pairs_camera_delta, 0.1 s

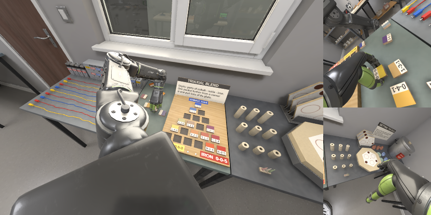R 446 87 81, 0 66 75, 89 -35 31, 96, tips 15 -12 123, 21 106 124, 4 106 125, -13 107 122, -28 104 102. L -48 2 768, 0 67 74, 24 -72 65, 40, tips 15 -18 124, 24 -73 125, 6 -73 126, -10 -41 66, -21 -39 60. Base. Head 63 49. Camera 596, 0 -66 -75

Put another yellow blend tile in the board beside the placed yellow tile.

R: position x=+0 y=+0 z=+0 thumb thumb_x=+0 thumb_y=+0 thumb_z=+0 | L: position x=+0 y=+0 z=+0 grip=-17 thumb thumb_x=+1 thumb_y=-13 thumb_z=-2 index index_x=-1 index_y=+5 index_z=-1 middle middle_x=+0 middle_y=+5 middle_z=-2 ring ring_x=+0 ring_y=+0 ring_z=-3 little little_x=+0 little_y=+0 little_z=-3 | base forward=+0 left=+0 turn_left=+0.0 | head pan=-0.2 tilt=+0.0
